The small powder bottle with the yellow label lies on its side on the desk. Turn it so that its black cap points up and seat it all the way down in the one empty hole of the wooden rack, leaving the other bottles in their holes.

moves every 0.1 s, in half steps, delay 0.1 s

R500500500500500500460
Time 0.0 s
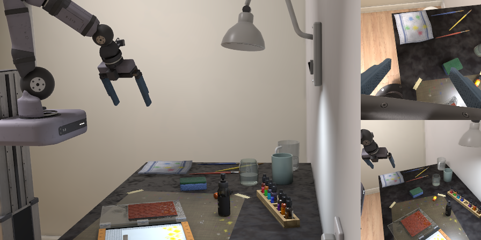C509 R456553699526586544587499450128e375454647

R506506497500502500460
R515514492499502502460
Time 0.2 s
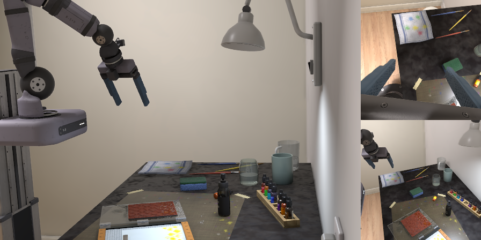C509 R456553699526586544587499450094e375454647

R529524484499504502460
R545536474496508503460
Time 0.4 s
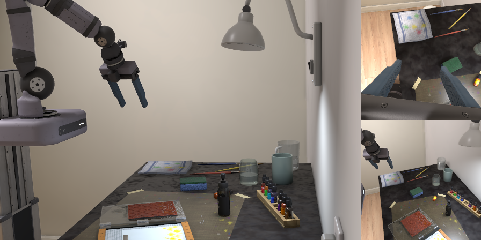C509 R458555697525587543586500449070e377454648

R558548467496510503500
R565556462496512503500
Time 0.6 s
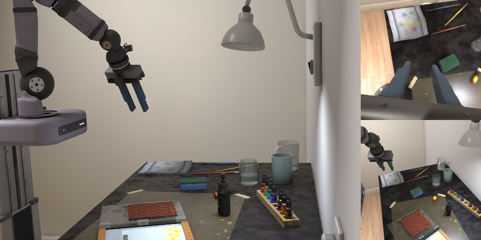C509 R464560694526588541585500447045e383453650

R573562457495512504500
R575564456495512504500
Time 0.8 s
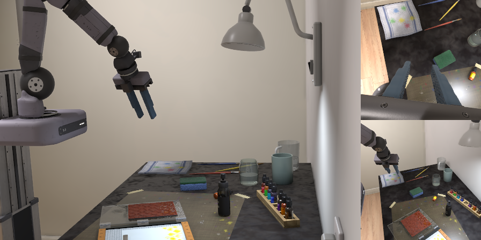C509 R471566690526588539582501443045e392453652

R575564456495514504500
R574562458495514502500
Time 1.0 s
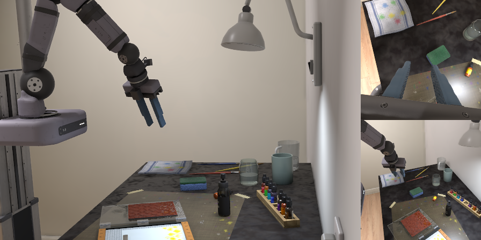C509 R479574685526590536580502439045e404455653

R573560457495514502500
R573562457494514503500
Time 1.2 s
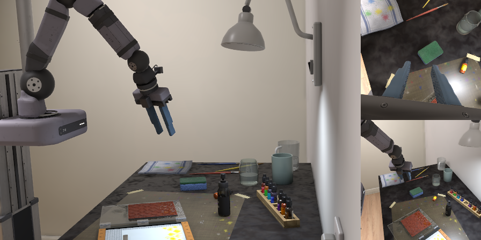C509 R487580681526591533576501436045e414459653

R574562458494512503500
R575562456494512503500
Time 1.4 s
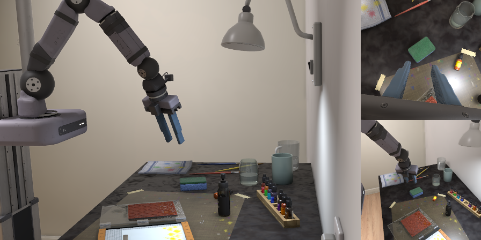C509 R495587677526592530573501432045e423463652

R573562457495514504500
R573562457496514503500
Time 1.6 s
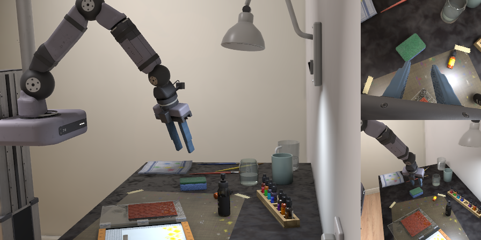C509 R504594672526593527570501429045e432469651

R573560457495514502500
R573560457494512503500
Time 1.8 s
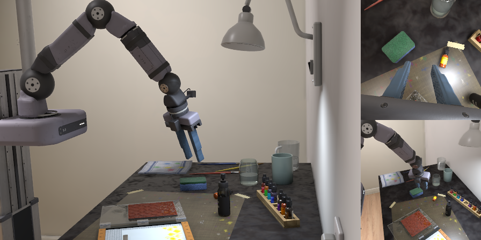C509 R511601667526593525566501425045e440476650

R566556460494512503500
R557550465496510503500
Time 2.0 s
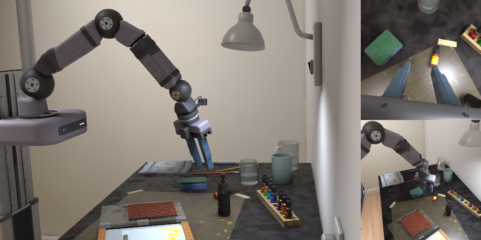C509 R519608663525594522563501422045e446484648

R546538472497508501500
R533526481497506501500
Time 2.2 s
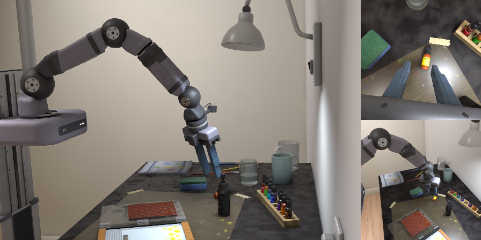C509 R525613659524595520560501420045e451491647

R519514490498504499500
hold
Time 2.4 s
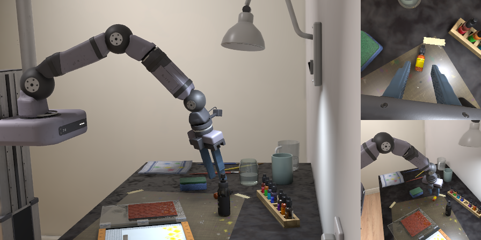C509 R528615658524595518559501419045e453496646

hold
hold
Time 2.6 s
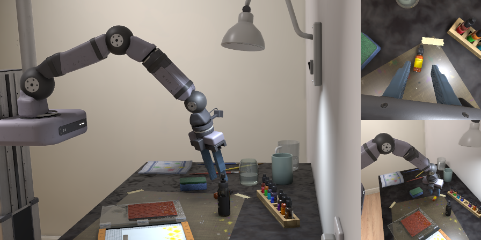C509 R529616658525595518558500419045e454497646

hold
hold
hold
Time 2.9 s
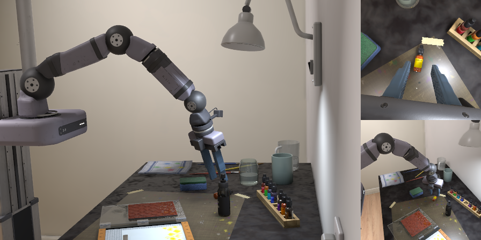C509 R528616658525595518558500419045e453497646

hold
R503510504500502500500
R503522506
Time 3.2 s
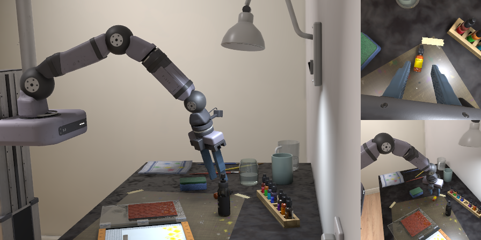C509 R529616658525595518558500419045e453497646

R504538509500504500500
R506546510
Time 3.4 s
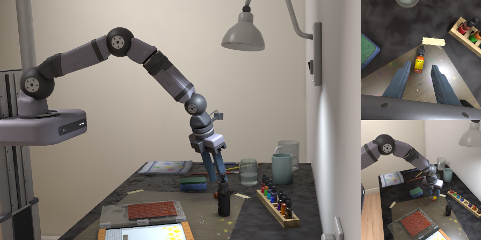C509 R529619659525595518558500418045e454498647

R504548509500504500500
R505540507
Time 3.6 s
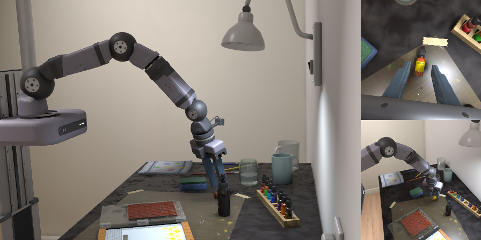C509 R529624660525595518556500417045e456502647

R504532505
R503522504
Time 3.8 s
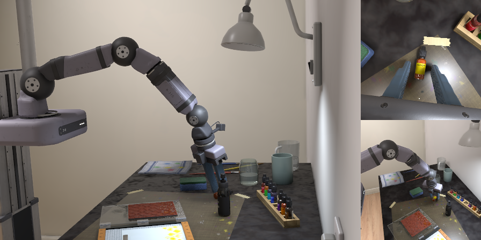C509 R530628660526595517556500417045e457506648

R502512501
hold
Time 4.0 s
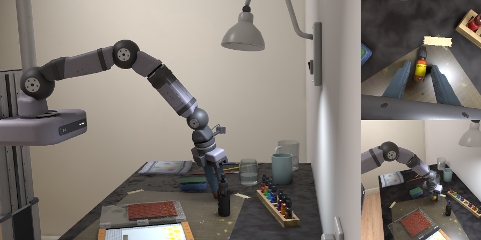C509 R530630661526595517556500417045e458508648

hold
R500498500500500500473
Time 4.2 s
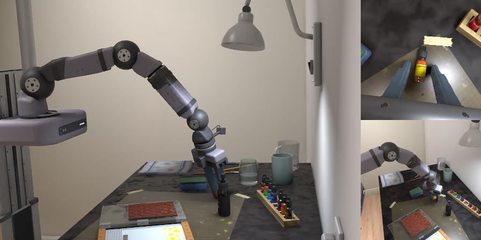C509 R530631661526595517556500417045e458508648

hold
hold
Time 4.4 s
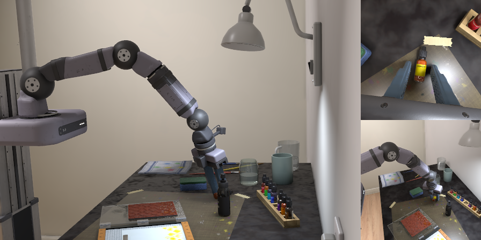C509 R530631661526595517556500417027e458508648

hold
hold
R500500500500500500496
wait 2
R500486500500500500507
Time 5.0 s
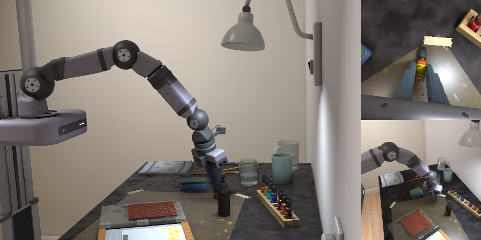C509 R530630661526595517556500417021e458508648

R498472499500496500500
R491470495500486500500
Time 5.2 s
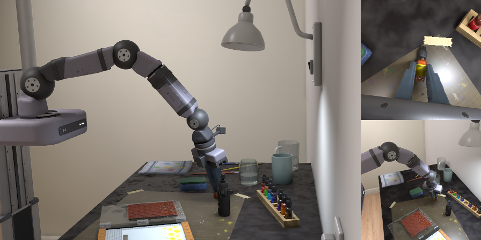C509 R530630661526595517556500417021e458508648

R484480492500476500500
R483488489500468500500
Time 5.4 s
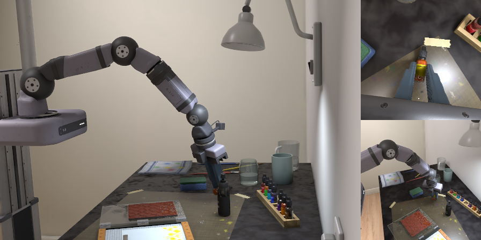C509 R529626660525595518559500419021e457505648

R482494488500462500500
R480500487502460501500
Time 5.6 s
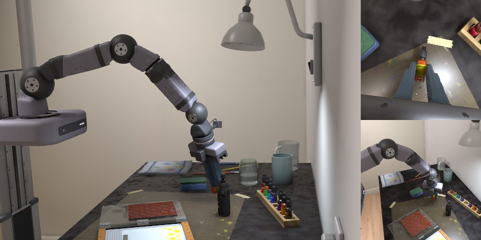C509 R528625659523595521568500427021e456504646

R480502487502462501500
R480502487500462500500
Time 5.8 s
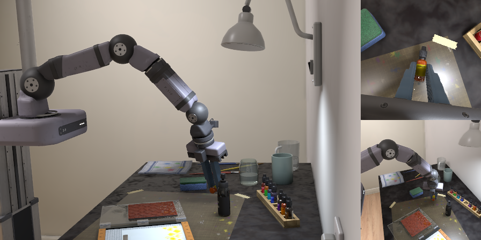C509 R525625658519595524579500438021e456504644

R478500486500462500500
R478500486500462500500
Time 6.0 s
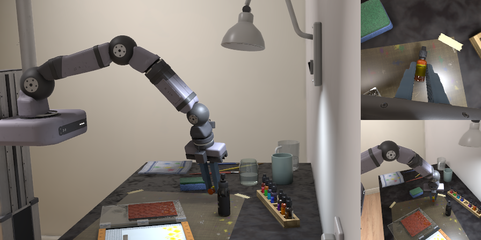C509 R523625656515595527587500450021e456505642

R478498486500462500500
R478500486500460500500
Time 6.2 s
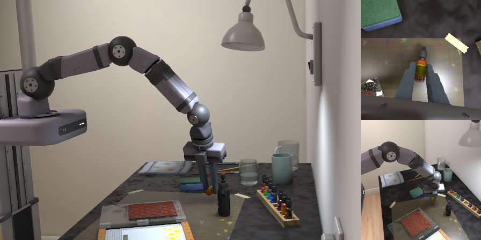C509 R521625655511595529593500463021e456505640

R478500486500462500500
R479504484500464500500
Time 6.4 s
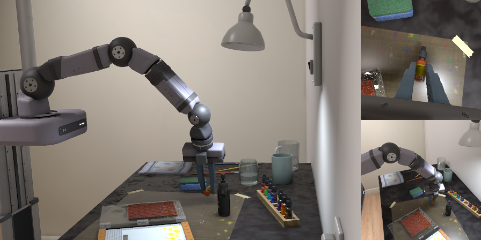C509 R518625653507595530597500477021e456506639

R481508485500466500500
R485514490502472501500
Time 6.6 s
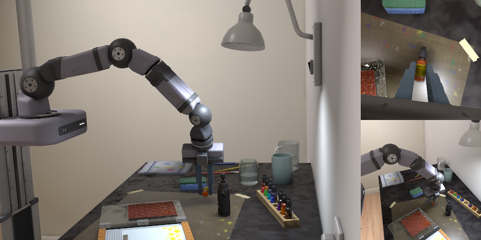C509 R516625651503595530600500491021e456507638

R489518492500480500500
R493522496500488500500
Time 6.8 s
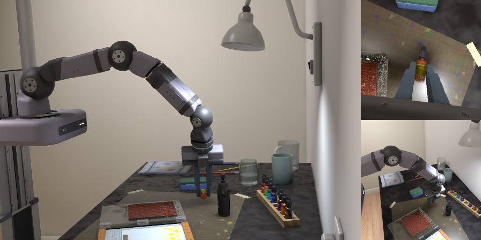C509 R514626650499595531600500502021e457510637

R498522499500496500517
hold
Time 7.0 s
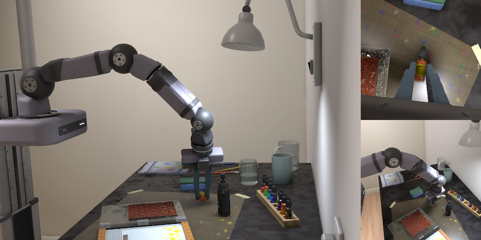C509 R513629650498595531600500507021e457512637

R500504500
hold
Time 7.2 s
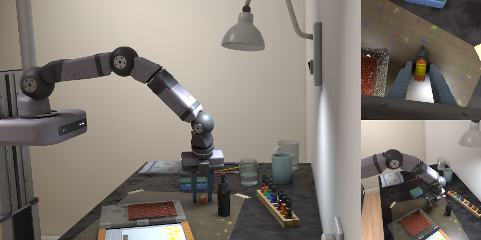C509 R513631650497595531600501507038e458513637

hold
hold
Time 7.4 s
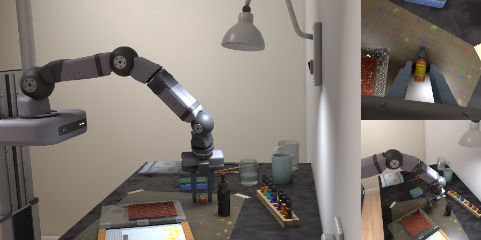C509 R514630649498595531600500507038e458513637

hold
R502500501496500500500
R501500503489500499500
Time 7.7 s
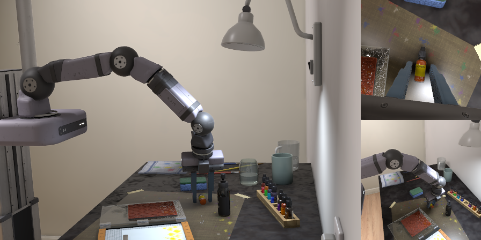C509 R514630649498595531600500507038e458513637

R498500504482500500500
R498500504476500499500
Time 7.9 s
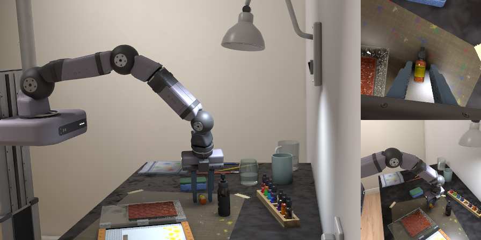C509 R514630650498597526600500507038e458512638

R498500504469500499500
R499500506464500499500
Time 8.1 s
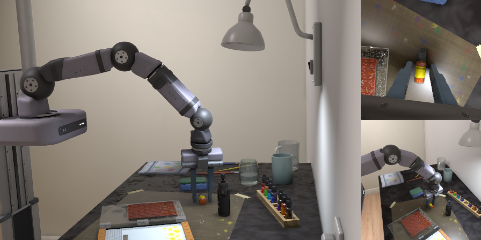C509 R514630650499599516600500507038e458509642

R499498506462500498500
R500496504462500498500
